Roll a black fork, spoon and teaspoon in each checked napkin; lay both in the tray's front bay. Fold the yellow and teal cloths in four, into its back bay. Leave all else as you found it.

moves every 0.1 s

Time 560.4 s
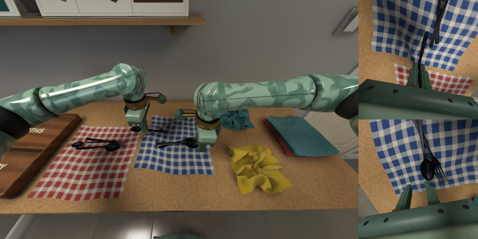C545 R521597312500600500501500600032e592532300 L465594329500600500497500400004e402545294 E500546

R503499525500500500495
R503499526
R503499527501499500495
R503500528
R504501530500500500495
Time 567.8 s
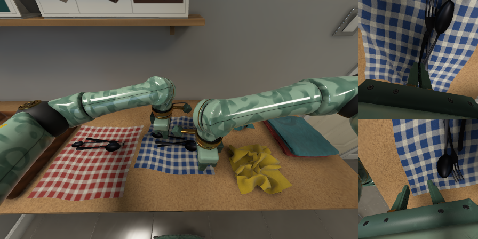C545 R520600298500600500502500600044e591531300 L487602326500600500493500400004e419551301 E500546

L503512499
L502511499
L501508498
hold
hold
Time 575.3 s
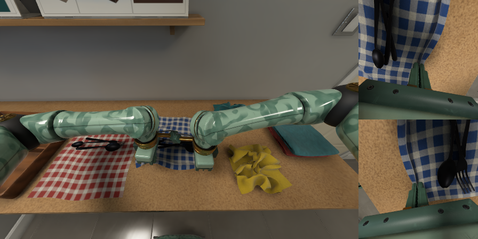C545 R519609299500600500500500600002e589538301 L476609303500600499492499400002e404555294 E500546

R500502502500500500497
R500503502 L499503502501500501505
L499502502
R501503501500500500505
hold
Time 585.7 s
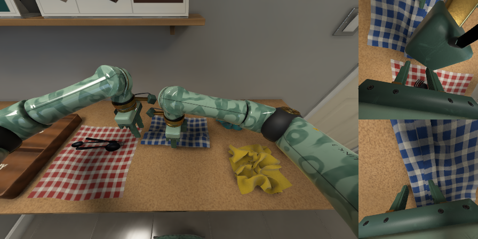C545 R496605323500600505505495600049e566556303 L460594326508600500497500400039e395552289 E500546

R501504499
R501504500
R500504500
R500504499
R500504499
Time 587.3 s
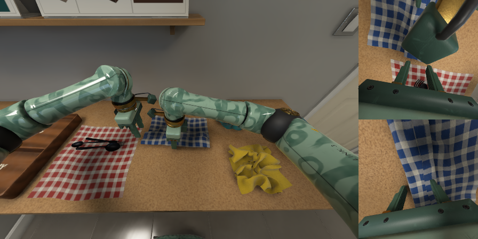C545 R496606324500600506505494600058e566557303 L460594326508600500497500400039e395552289 E500546

hold
hold
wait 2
R500501499
R500502499
R500503499
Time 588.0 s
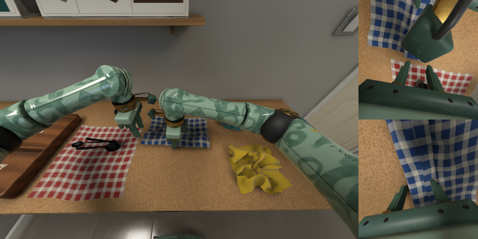C545 R496607324500600506505494600058e566558303 L460594326508600500497500400039e395552289 E500546

R500503500
R500503500
R500502499
R500502499
R500502499
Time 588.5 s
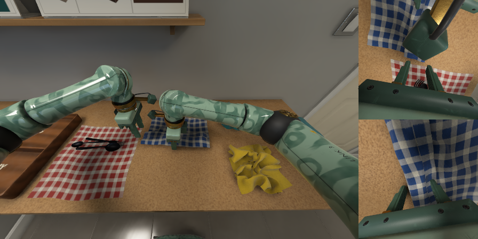C545 R496609324500600506505494600058e566559303 L460594326508600500497500400039e395552289 E500546

hold
R500501499499499499500
hold
hold
R500500499499500500497
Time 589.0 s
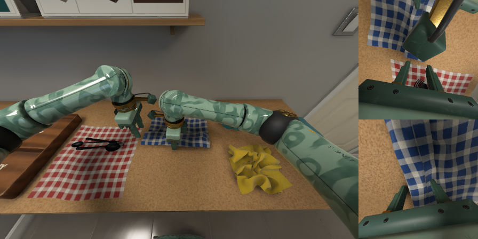C545 R496609324501600506504494600057e566558303 L460594326508600500497500400039e395552289 E500546

hold
R499500500499500501497
hold
R500500501500500500497
R500499501
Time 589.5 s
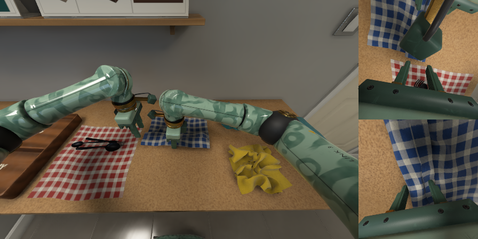C545 R496609325500600504504496600049e566559303 L460594326508600500497500400039e395552289 E500546

R500499501499500500497
hold
R500499500499501500497
R500499501
R500500501499500500497
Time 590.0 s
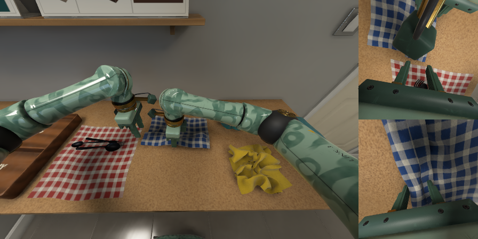C545 R496609325500600503505497600043e565558303 L460594326508600500497500400039e395552289 E500546

hold
R500499500499500500497
R500499500499500500500
R500499500499500500497
hold
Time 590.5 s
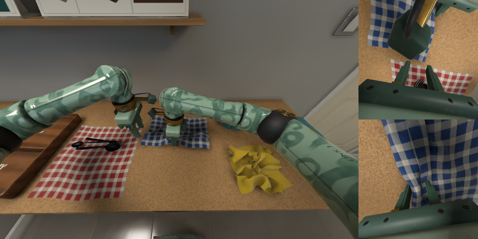C545 R496609325500600501505499600035e565558303 L460594326508600500497500400039e395552289 E500546

R501500500500500500497
hold
R500500500500500500497
hold
R500501499500500500497
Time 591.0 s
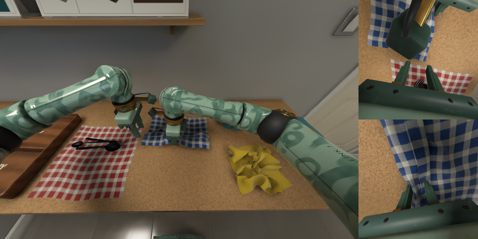C545 R496608326500600501505499600027e565558303 L460594326508600500497500400039e395552289 E500546

hold
R500501499500500500497
hold
R501502499500500500497
hold
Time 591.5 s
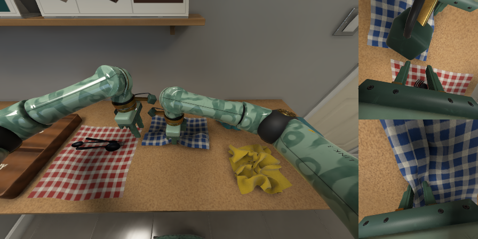C545 R496608326500600502505498600023e565558303 L460594326508600500497500400039e395552289 E500546

R501502499500500500497
hold
R500502499499500500497
hold
R500502499500500500497
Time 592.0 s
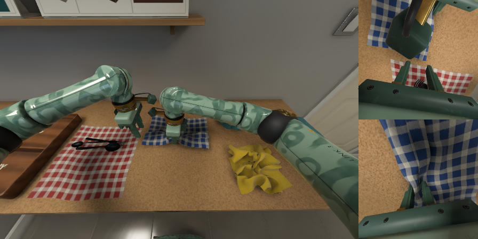C545 R496608326500600501505499600016e565558303 L460594326508600500497500400039e395552289 E500546

R500501499500500500500
R500500499500500500497
R500500499
R500500499500500500497
hold
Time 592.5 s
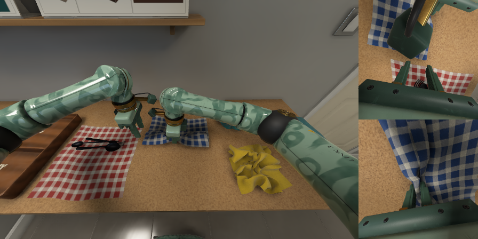C545 R496608326500600502505498600012e565558303 L460594326508600500497500400039e395552289 E500546

R500500499499500500497
hold
hold
hold
hold
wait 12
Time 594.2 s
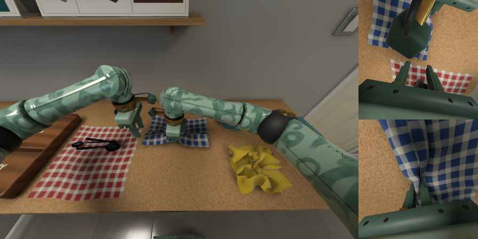C545 R496608326500600501505499600011e565558303 L460594326508600500497500400039e395552289 E500546

R501499499
R501497499
R500496500
R500495500
R500496500499500500500
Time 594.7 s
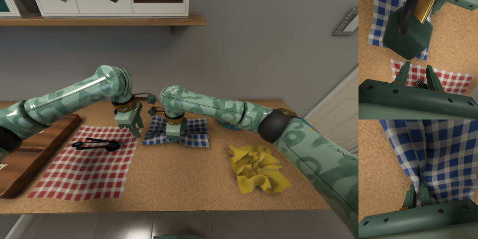C545 R496607326500600501505499600011e565557303 L460594326508600500497500400039e395552289 E500546

hold
hold
hold
hold
hold
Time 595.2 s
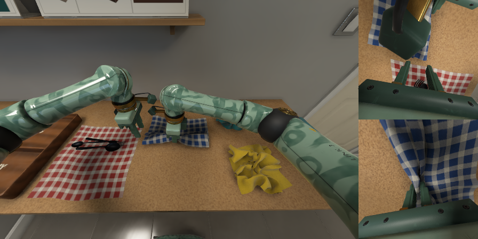C545 R496607326500600500505500600011e565557303 L460594326508600500497500400039e395552289 E500546

R500499499
hold
hold
hold
R500499499
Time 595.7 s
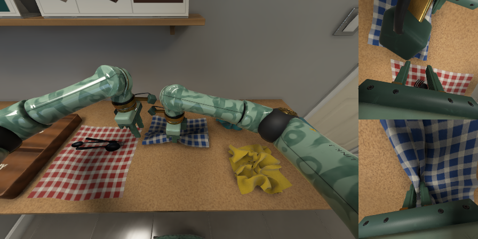C545 R496607326500600500505500600011e565557303 L460594326508600500497500400039e395552289 E500546

R500499497 L500499497 B502500500
R500499494 L500499494 B505500500
R500499492 L500500492 B508500500
R499500490 L500500490 B510500500
R499500487 L500500487 B512500500
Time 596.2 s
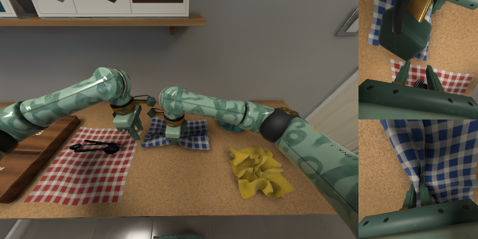C545 R496607322500600500505500600011e566557302 L460594322508600500497500400039e394552287 E500546

R500499485 L500499485 B513500500
R500499484 L500500484 B515500500
R500499484 L499500484 B515500500
R500500484 L499500484 B516500500
R500500484 L500499484 B515500500
